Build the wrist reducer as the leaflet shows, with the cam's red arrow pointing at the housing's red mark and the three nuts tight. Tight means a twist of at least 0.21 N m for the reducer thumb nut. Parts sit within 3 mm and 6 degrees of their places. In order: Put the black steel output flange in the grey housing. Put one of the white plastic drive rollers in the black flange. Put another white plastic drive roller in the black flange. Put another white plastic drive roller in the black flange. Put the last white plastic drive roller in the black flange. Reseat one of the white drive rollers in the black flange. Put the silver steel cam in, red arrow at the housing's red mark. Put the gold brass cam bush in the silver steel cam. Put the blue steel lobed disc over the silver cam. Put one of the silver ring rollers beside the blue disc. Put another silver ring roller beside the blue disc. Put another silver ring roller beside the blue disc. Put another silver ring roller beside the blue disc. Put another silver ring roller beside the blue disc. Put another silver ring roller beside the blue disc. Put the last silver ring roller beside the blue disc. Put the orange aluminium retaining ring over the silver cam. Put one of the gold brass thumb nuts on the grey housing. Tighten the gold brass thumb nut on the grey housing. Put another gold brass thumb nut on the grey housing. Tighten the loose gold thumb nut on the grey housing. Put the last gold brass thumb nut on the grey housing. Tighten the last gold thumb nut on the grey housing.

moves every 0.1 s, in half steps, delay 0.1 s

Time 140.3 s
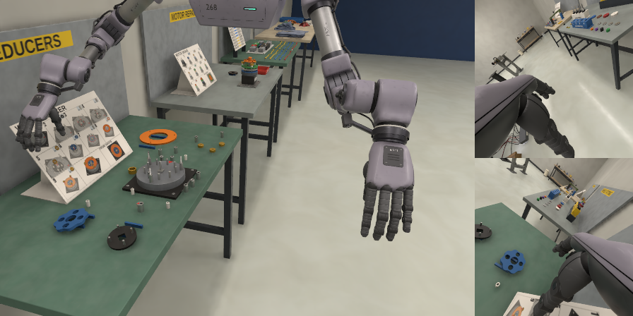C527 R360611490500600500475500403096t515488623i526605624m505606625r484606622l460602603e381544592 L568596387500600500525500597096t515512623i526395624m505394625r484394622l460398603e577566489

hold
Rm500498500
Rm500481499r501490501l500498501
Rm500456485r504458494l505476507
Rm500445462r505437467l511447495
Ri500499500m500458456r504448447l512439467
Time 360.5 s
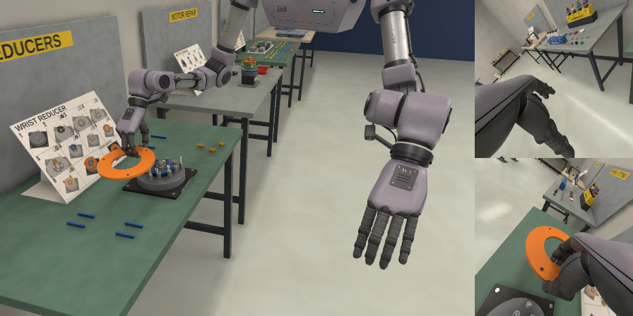C527 R425623502511599506459510409035t516522624i523572626m505572626r488543556l472541550e483578581 L565596370500600500556500583096t515512623i526395624m505394625r484394622l460398603e608566463

hold
hold
R510494519498508501500
R520492542497518503500
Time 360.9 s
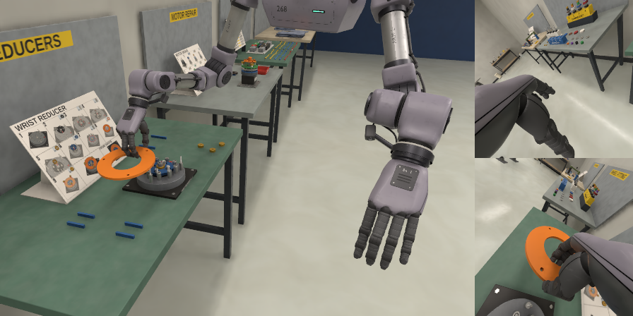C527 R425623502511599506459510409035t516522624i523572626m505572626r488543556l472541550e483578581 L565596370500600500556500583096t515512623i526395624m505394625r484394622l460398603e608566463

R534504564496526507500
R539514574494532509500
R544522579494534507500t503537486
R542526579496534507500
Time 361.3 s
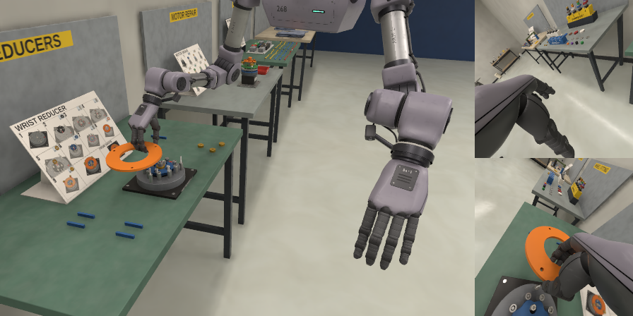C527 R431624514507600502442506418035t516522624i523572626m505572626r488543556l472541550e493578596 L565596370500600500556500583096t515512623i526395624m505394625r484394622l460398603e608566463

R542530579496536509500
R542534579498534510500
R541538574498532508500
R535540564498528508500
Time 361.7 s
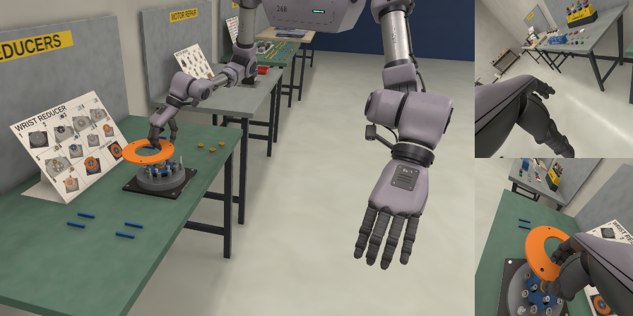C527 R442632534501600498421500439035t515522624i523572626m505572626r488543556l472541550e513573613 L565596370500600500556500583096t515512623i526395624m505394625r484394622l460398603e608566463

R526538546499520506500
R511530521499510504500
R501514504
R500504500
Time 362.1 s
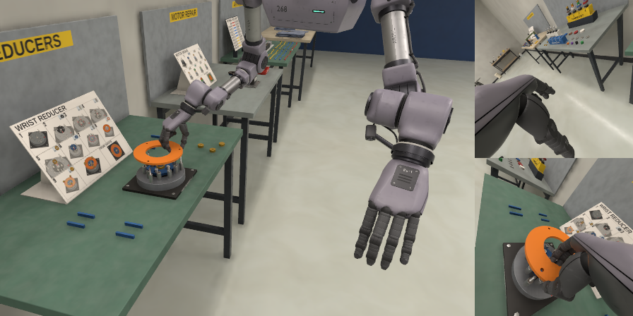C527 R446640542498600498414497449035t515522624i523572626m505572626r488543556l472541550e520572615 L565596370500600500556500583096t515512623i526395624m505394625r484394622l460398603e608566463

R500498500501500502500
hold
hold
hold
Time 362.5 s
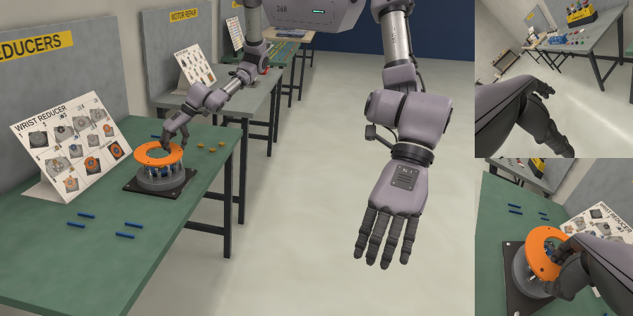C527 R446640542498600499414497449035t515522624i523572626m505572626r488543556l472541550e520572614 L565596370500600500556500583096t515512623i526395624m505394625r484394622l460398603e608566463

hold
hold
R498498501
hold
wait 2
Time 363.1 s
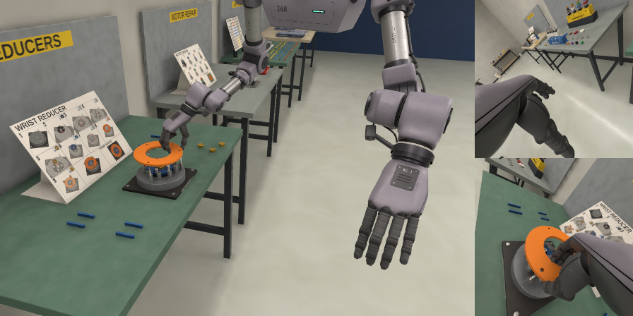C527 R446640542498600499414497449035t515522624i523572626m505572626r488543556l472541550e520572614 L565596370500600500556500583096t515512623i526395624m505394625r484394622l460398603e608566463

R500502500496500501500
R502510500492500498500
R501514502492500498500
R501512502492500498500
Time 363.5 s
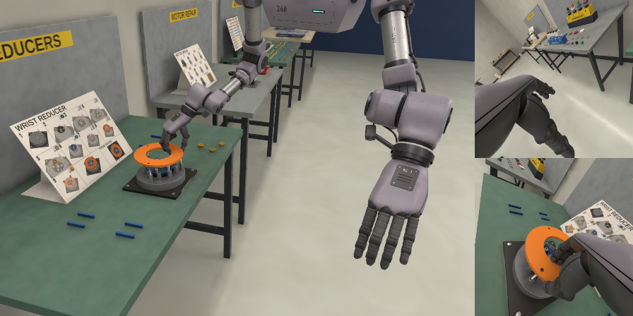C527 R446642542499600496414497449035t515522624i523572626m505572626r488543556l472541550e519572615 L565596370500600500556500583096t515512623i526395624m505394625r484394622l460398603e608566463

hold
R500500502
hold
hold
hold
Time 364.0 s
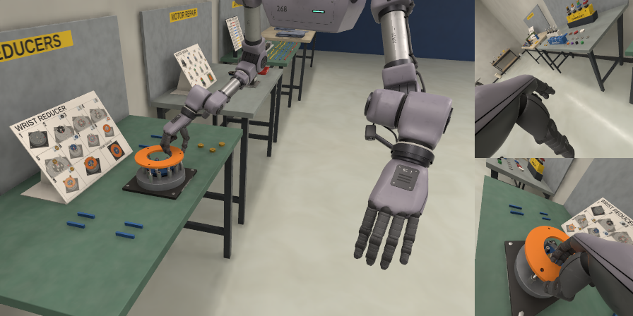C527 R447644542500600493414497450035t515522624i523572626m505572626r488543556l472541550e519571616 L565596370500600500556500583096t515512623i526395624m505394625r484394622l460398603e608566463

R500500498500498502500
R500504498
R498508500
R498510501
R500510500
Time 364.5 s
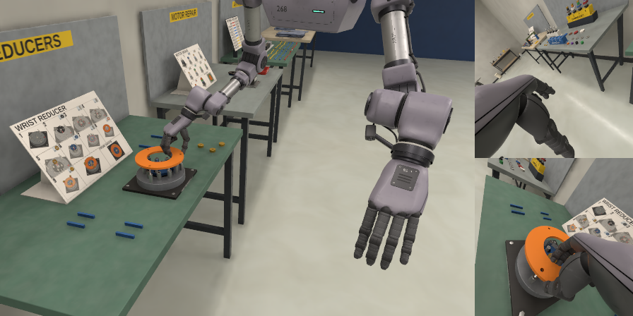C527 R447645542500600494414497449035t515522624i523572626m505572626r488543556l472541550e518572615 L565596370500600500556500583096t515512623i526395624m505394625r484394622l460398603e608566463

hold
hold
hold
R498510500
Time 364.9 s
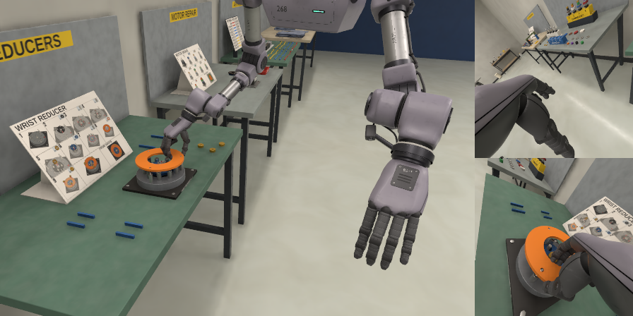C527 R447647542500600494414497449035t515522624i523572626m505572626r488543556l472541550e519572615 L565596370500600500556500583096t515512623i526395624m505394625r484394622l460398603e608566463

R500520500
R500522500
R500516500
hold
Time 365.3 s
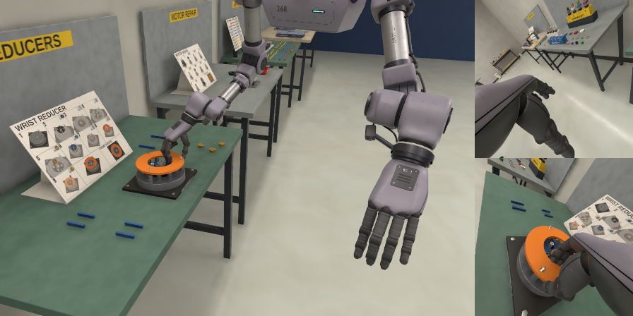C527 R447651542500600494414497449035t515522624i523572626m505572626r488543556l472541550e518573613 L565596370500600500556500583096t515512623i526395624m505394625r484394622l460398603e608566463

R500500500
hold
hold
R500500500500500500500t502519495i499488497m500488496
Rt500499500i500499500m500499500
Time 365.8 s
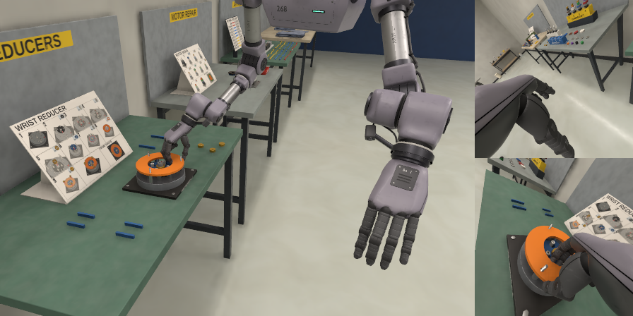C527 R447651542500600493414497449035t515522624i523572626m505572626r488543556l472541550e519573613 L565596370500600500556500583096t515512623i526395624m505394625r484394622l460398603e608566463

Ri500501500m500501500
hold
Rt500501500i500501500m500501500
Rt500500499i500501500m500501500
Rt500496500i500505500m500505500
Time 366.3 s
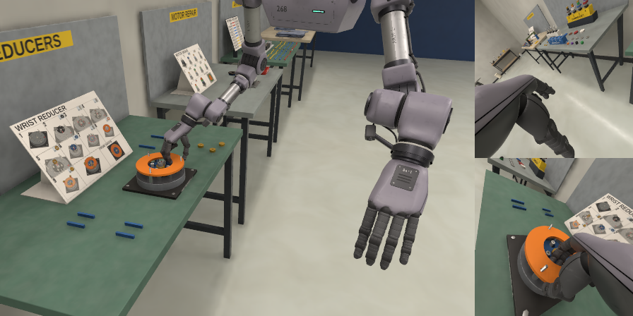C527 R447651542500600493414497449040t515519624i523574626m505574626r488543556l472541550e519573613 L565596370500600500556500583096t515512623i526395624m505394625r484394622l460398603e608566463

Rt500492500i501508499m500508499r500498505l500499504
Rt500494500i501505499m500505499r500497506l501497505
Rt500498501i500501500m500501500r500497507l500499505
R500486500t500501500m500499500r500499505l500499504
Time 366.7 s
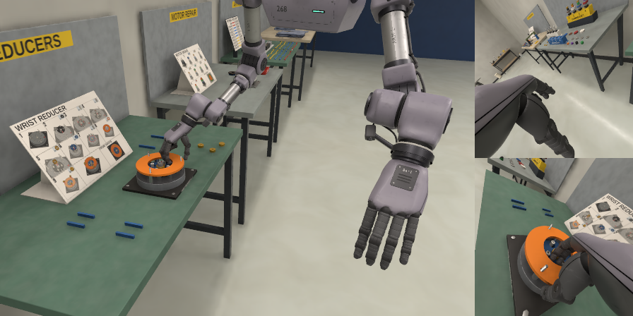C527 R447651542500600493414497449053t515513624i524580625m505580625r489540561l473539555e519573613 L565596370500600500556500583096t515512623i526395624m505394625r484394622l460398603e608566463

R502462500r500500504l500499504
R515444506500490500500
R534438513500478498500
R549446520502470499500l500500501
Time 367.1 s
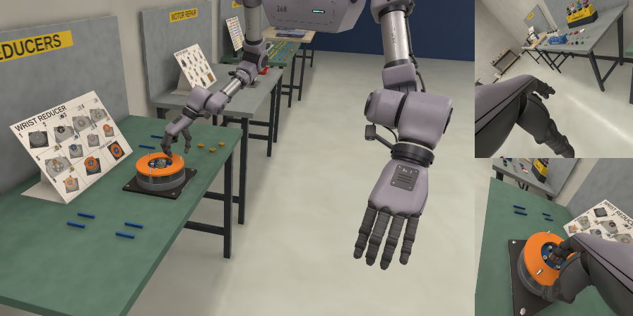C527 R450641544501600494418497442050t515514624i523579626m505579625r489540566l473537559e520569620 L565596370500600500556500583096t515512623i526395624m505394625r484394622l460398603e608566463

R552466523502464500500
R551486525500464500500
R549494529500464500500
R544500530502464500500
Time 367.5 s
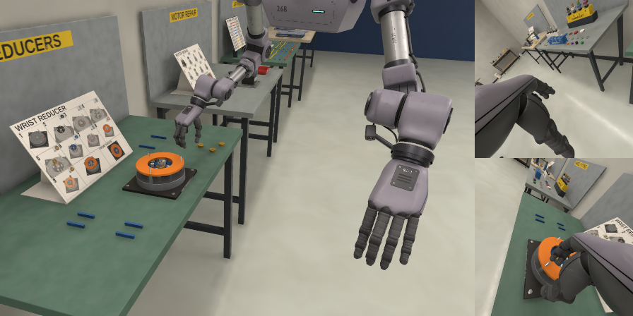C527 R462636549502600495436497423050t515514624i523579626m505579625r489540566l473538560e524561630 L565596370500600500556500583096t515512623i526395624m505394625r484394622l460398603e608566463

R540504531502464500500
R537508532500464498500
R533512535500464498500
R530514538500462500500
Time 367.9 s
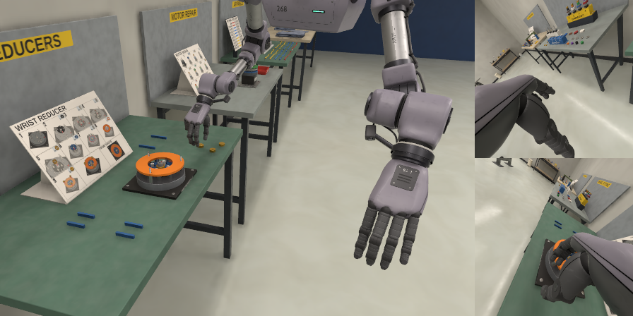C527 R469637555502600497457498410050t515514624i523579626m505579625r489540566l473538560e522556636 L565596370500600500556500583096t515512623i526395624m505394625r484394622l460398603e608566463

R527514540500464500500
R523516541502466500500
R518518542502464500500
R516520543502464500500
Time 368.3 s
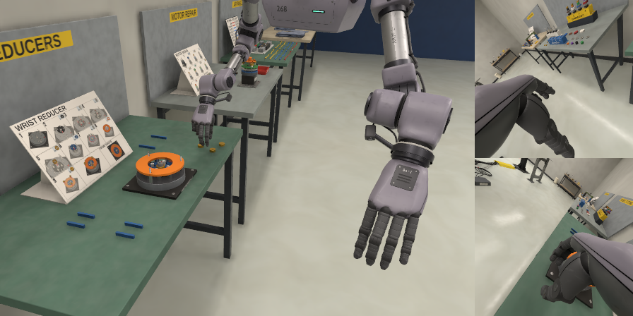C527 R475640564502600498483499402050t515514624i523579626m505579625r489540566l473538560e515548644 L565596370500600500556500583096t515512623i526395624m505394625r484394622l460398603e608566463

R514522545500462500500
R511522546500464500500
R506524551502464500500
R502524552502464500500
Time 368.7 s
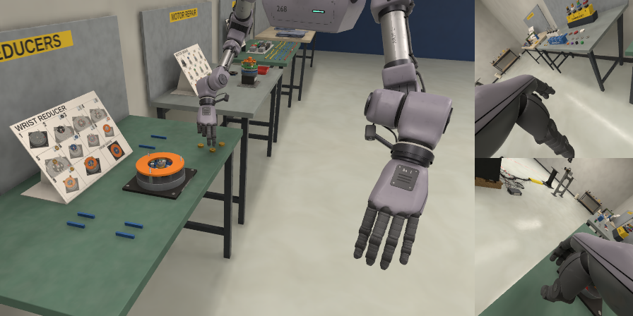C527 R478646575501600499514499401050t515514624i523579626m505579625r489540566l473538560e501541649 L565596370500600500556500583096t515512623i526395624m505394625r484394622l460398603e608566463

R500526551500464500500
R495528554500464500500
R492530556500464500500
R488532555500464500500
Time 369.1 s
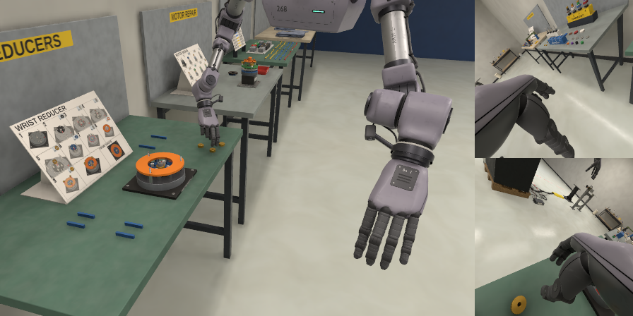C527 R477651586500600500537500407050t515514624i523579626m505579625r489540566l473538560e492538649 L565596370500600500556500583096t515512623i526395624m505394625r484394622l460398603e608566463

R487532550500466500500
R489532543502474500500
R493530527502484500500
R497522514500492500500
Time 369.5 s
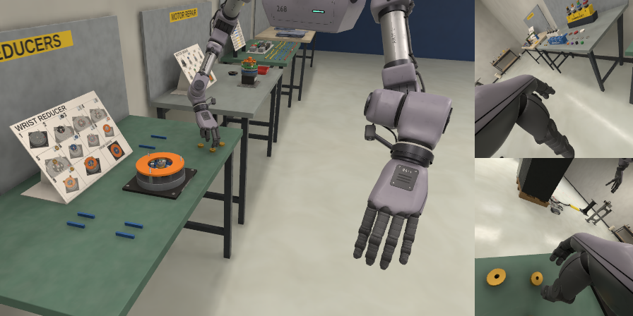C527 R475658596500600500556500417050t515514624i523579626m505579625r489540566l473538560e487540646 L565596370500600500556500583096t515512623i526395624m505394625r484394622l460398603e608566463

R499510504
hold
hold
hold
hold
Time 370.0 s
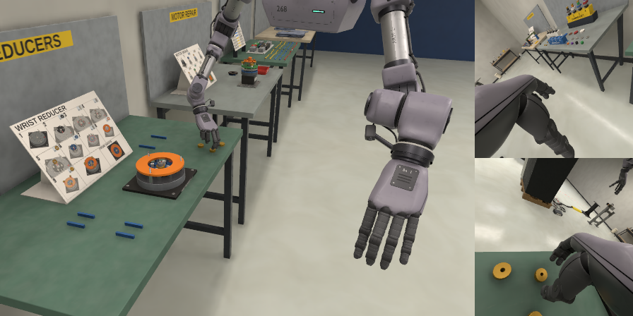C527 R475660597500600500558500418050t515514624i523579626m505579625r489540566l473538560e488543645 L565596370500600500556500583096t515512623i526395624m505394625r484394622l460398603e608566463

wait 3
Rt500503500i500496500m500497500
Rt500505500i500495500m500495500
Ri499494500m500495500
Rt500504500m500495500
Rt500503500
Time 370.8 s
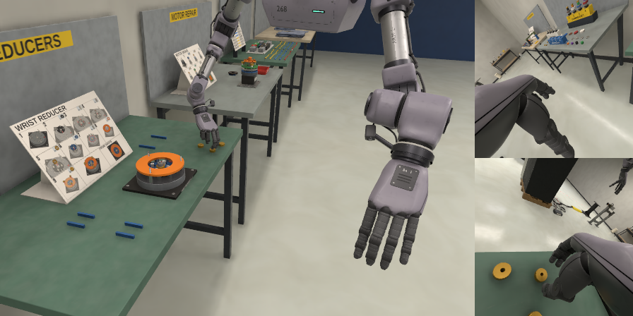C527 R475660597500600500558500418041t515519624i523574626m505575625r489540566l473538560e488543645 L565596370500600500556500583096t515512623i526395624m505394625r484394622l460398603e608566463

Rt501507499i500496499m500496499l500500499
Rt500499500i500499500m500499500l500499500
Rt500500501i500499500l500500501
R505508505i500501501l500500501
